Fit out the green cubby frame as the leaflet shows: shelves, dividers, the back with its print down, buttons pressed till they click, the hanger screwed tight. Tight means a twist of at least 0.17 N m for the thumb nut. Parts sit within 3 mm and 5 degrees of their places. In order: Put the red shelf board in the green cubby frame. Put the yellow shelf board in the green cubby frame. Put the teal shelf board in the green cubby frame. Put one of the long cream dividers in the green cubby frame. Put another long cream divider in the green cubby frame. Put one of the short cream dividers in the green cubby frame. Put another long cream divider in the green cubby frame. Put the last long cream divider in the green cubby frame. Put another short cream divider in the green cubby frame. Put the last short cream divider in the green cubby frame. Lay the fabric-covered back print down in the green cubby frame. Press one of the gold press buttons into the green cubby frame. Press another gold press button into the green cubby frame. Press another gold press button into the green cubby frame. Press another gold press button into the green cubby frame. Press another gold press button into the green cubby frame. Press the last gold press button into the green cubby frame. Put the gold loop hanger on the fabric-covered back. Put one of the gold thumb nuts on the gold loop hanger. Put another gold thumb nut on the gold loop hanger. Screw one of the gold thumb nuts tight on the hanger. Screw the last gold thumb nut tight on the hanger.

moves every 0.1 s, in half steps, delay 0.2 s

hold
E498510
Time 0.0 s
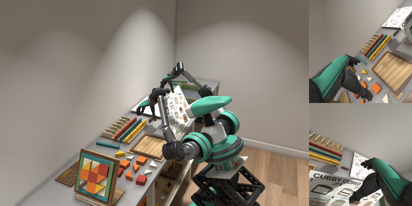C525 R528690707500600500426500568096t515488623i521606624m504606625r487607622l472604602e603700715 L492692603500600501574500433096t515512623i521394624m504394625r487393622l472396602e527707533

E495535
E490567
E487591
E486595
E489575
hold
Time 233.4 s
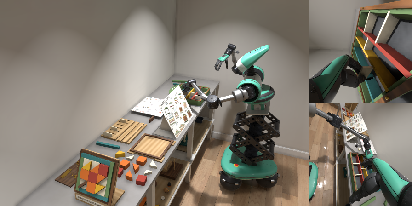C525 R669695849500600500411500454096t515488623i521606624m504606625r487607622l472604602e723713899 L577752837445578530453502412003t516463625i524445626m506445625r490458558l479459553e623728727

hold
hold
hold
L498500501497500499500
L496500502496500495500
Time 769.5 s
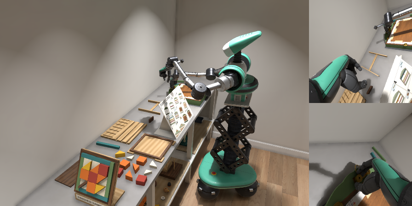C525 R551754870500600501482499598025t513525624i524566625m506565624r490540558l478540553e639704832 L527685743500600500551500414020t515478624i515429625m506457574r490459566l479461560e580674659

R501498502498382501500l500500503
R501498502498386501500l500500503
R498498501496392502500r500500502e523472535
R499498503497398504500r500500502
R497498504497402504500r500500502l500500501
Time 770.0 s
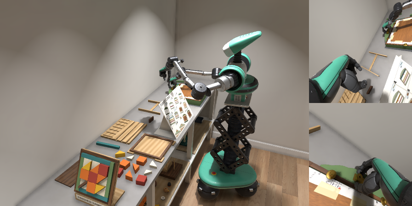C525 R551754869501600501408501540027t514525624i524568625m506567625r490540562l478540557e656708845 L528685743500600500551500414020t515478624i515429625m506457574r490459566l479461560e580674659

R497496504497414504500t501504500i499497500m501497500r500500503l501499502
R496494502497446504500t501506500i499495500m501496500l501499502
Ri500495500m500495500
Rt500502500i500499500m499500500
R502500499500510500500t501506498i500499499m500499499r500501498l500500499
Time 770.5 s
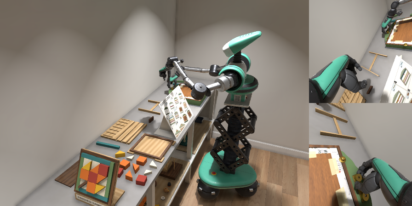C525 R550754870500600500403500474021t515528625i523564625m507564625r490540566l479539559e650700847 L527685743500600500551500414020t515478624i515429625m506457574r490459566l479461560e580674659

R502500499499542498500t501510497i499497499m500498499r500500497l500500497
R502502499499576498500m500497499r500500497l501500497
R501500497500596500500t502510498i499495499m500496499r500500497
R501500497502602499500i499494498m500496498r500500497l501501498
R499500498502606499500r500500497l500500498
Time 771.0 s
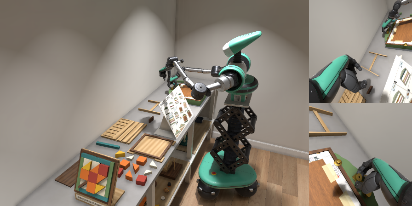C525 R551754870500600500400500508018t514531624i523564625m506563625r490540563l479539557e655703848 L528685743500600500551500414020t515478624i515429625m506457574r490459566l479461560e580674659

R496500497500612500500t502510497m500495498r500500497l500500498
R497500499500616500500m500496499r500501497l500500498
R497500499502620499500
R497498499503610496500t503512497i500496499r500501498l500501498
R497498499503586496500
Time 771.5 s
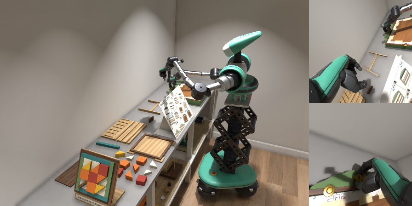C525 R551754870499600499449500586017t514530624i523563625m506562624r490541558l479540553e651707842 L528685743500600500551500414020t515478624i515429625m506457574r490459566l479461560e580674659

R498498501501568497500
R499498503500560500500t505512497r499501499l500501499
R499498503502550499500
R498498501501528497500
R498498501501510497500r500502499
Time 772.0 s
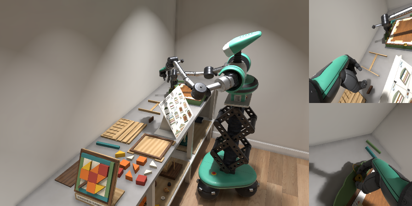C525 R551754869499600500515501599017t513529624i524562624m506562624r490542557l478541551e632699827 L528685743500600500551500414020t515478624i515429625m506457574r490459566l479461560e580674659

hold
hold
R500500500
Rt506513497
hold
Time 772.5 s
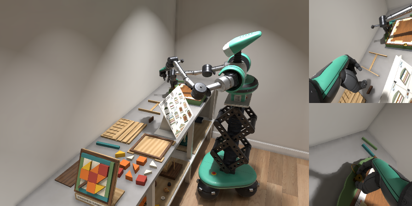C525 R551754869500600500523500597018t513529624i524562625m506562625r490543556l478541551e627692822 L528685743500600500551500414020t515478624i515429625m506457574r490459566l479461560e580674659

hold
R499500503t506512497
Rt503506499i499498500m500498499
R499498503500496500500t499500500i500501500m500501500
R499498503500478500500t500499500
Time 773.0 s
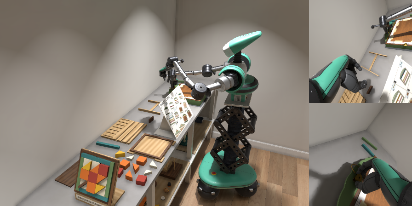C525 R551754869500600500523500597018t514529624i524562625m506562625r490543556l478541551e627693822 L528685743500600500551500414020t515478624i515429625m506457574r490459566l479461560e580674659

R499500503498458501500t500499500i500502500m500502500
R503502501497446499500t501498500i500503500m500502500
R504500500499442498500m500503500
R504500498500422500500t500499499i500501500
R502502499500400500500t501499499i500501500r500499502l500499502
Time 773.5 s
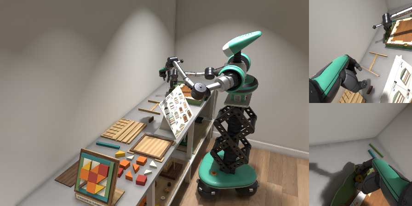C525 R550754870500600500495500600024t514526625i524565625m506565625r490543556l478541551e635702830 L527685743500600500551500414020t515478624i515429625m506457574r490459566l479461560e580674659

R503502501498386501500t501500500m500501500r500498506l501498505e585518564
R501500502498382501500i500501500r500499504l500499504
R501498502499386503500r500497504
R498498501499390503500r500498504l500500502e525478535
R499498503498396501500i500501501
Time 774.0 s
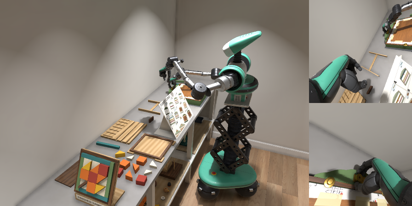C525 R551754869501600501419500558026t514526624i524567625m506567625r490542560l478540555e654708843 L528685743500600500551500414020t515478624i515429625m506457574r490459566l479461560e580674659

R499496503498402501500m500501501
R499496503497412504500t501503500i500499501m500498501r500501502l501499503
R498498501497442504500t501505500i500494500m500496500
Rt500505500m500495500
Rt500504499i500496499m500498499
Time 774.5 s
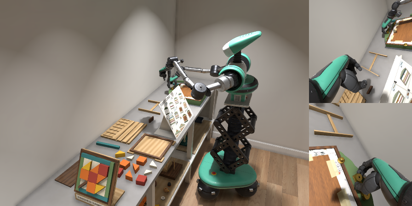C525 R551754870500600501402500478024t515527624i524567626m506566626r490540565l479539559e652701847 L527685743500600500551500414020t515478624i515429625m506457574r490459566l479461560e580674659

R500498500500506500500t501509498i499496499m500497499r500500498l500501498
R500500500500538500500t501512497i499495498m500496498r500500497l501500497
R502500499499574498500l501500497
R502500499500596500500t502512497i499493498m500497499r500500497l501500497
R501500497500600500500r500500497
